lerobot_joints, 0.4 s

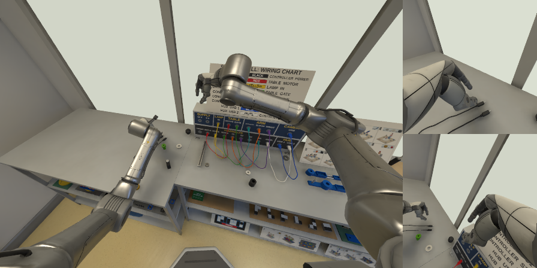R joints 67 44 -51 115 43 -68 64, 693 -14 1197, 20 29 -94, 89 34 29, 17, tips 15 27 134, 17 74 135, 6 47 80, -11 43 71. L joints 29 13 -10 86 -8 -66 74, 785 274 936, 44 -30 -85, -70 -71 -11, 12, tips 15 -31 134, 16 -70 135, 7 -47 81, -11 -43 72. Torso joints 797. Base. Camera 139 -3 1500, 72 -2 -70, -3 -100 0
{"right_j1.pos": 66.8, "right_j2.pos": 43.5, "right_j3.pos": -51.5, "right_j4.pos": 114.6, "right_j5.pos": 43.0, "right_j6.pos": -67.9, "right_j7.pos": 63.9, "right_grip.pos": 17, "right_thumb_x.pos": 14.7, "right_thumb_y.pos": 26.8, "right_thumb_z.pos": 134.2, "right_index_x.pos": 16.6, "right_index_y.pos": 73.7, "right_index_z.pos": 135.0, "right_middle_x.pos": 6.4, "right_middle_y.pos": 46.5, "right_middle_z.pos": 79.6, "right_ring_x.pos": -10.6, "right_ring_y.pos": 43.3, "right_ring_z.pos": 71.3, "left_j1.pos": 28.9, "left_j2.pos": 13.3, "left_j3.pos": -10.2, "left_j4.pos": 86.2, "left_j5.pos": -8.1, "left_j6.pos": -65.6, "left_j7.pos": 73.9, "left_grip.pos": 11, "left_thumb_x.pos": 15.3, "left_thumb_y.pos": -30.7, "left_thumb_z.pos": 134.5, "left_index_x.pos": 16.2, "left_index_y.pos": -69.9, "left_index_z.pos": 135.2, "left_middle_x.pos": 7.2, "left_middle_y.pos": -47.0, "left_middle_z.pos": 80.7, "left_ring_x.pos": -10.8, "left_ring_y.pos": -43.4, "left_ring_z.pos": 71.6, "t1.pos": 797.4, "forward.pos": 0.0, "left.pos": 0.0, "turn_left.pos": 0.0}

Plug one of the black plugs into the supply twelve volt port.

{"right_j1.pos": 65.8, "right_j2.pos": 40.7, "right_j3.pos": -49.2, "right_j4.pos": 113.6, "right_j5.pos": 42.7, "right_j6.pos": -70.1, "right_j7.pos": 72.0, "right_grip.pos": 16, "right_thumb_x.pos": 14.4, "right_thumb_y.pos": 27.5, "right_thumb_z.pos": 134.1, "right_index_x.pos": 16.4, "right_index_y.pos": 73.4, "right_index_z.pos": 135.0, "right_middle_x.pos": 6.2, "right_middle_y.pos": 46.7, "right_middle_z.pos": 79.8, "right_ring_x.pos": -10.6, "right_ring_y.pos": 43.9, "right_ring_z.pos": 71.2, "left_j1.pos": 29.5, "left_j2.pos": 11.4, "left_j3.pos": -6.6, "left_j4.pos": 78.4, "left_j5.pos": -9.4, "left_j6.pos": -63.2, "left_j7.pos": 80.0, "left_grip.pos": 11, "left_thumb_x.pos": 15.2, "left_thumb_y.pos": -29.8, "left_thumb_z.pos": 134.5, "left_index_x.pos": 16.4, "left_index_y.pos": -70.1, "left_index_z.pos": 135.4, "left_middle_x.pos": 7.1, "left_middle_y.pos": -46.9, "left_middle_z.pos": 80.7, "left_ring_x.pos": -10.8, "left_ring_y.pos": -43.4, "left_ring_z.pos": 72.3, "t1.pos": 797.6, "forward.pos": 0.0, "left.pos": 0.1, "turn_left.pos": 0.0}
